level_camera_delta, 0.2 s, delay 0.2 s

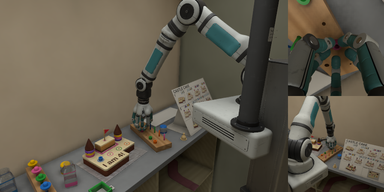R -15 522 1037, -5 100 6, -60 -8 80, 27, tips 0 -16 147, 18 -6 147, 14 20 147, -14 20 147, -17 -5 147. Camera 1441, 0 31 95, 100 1 0

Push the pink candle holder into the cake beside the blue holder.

R500515500501500500500t500499501i500500500m500500501r499500500l500499499
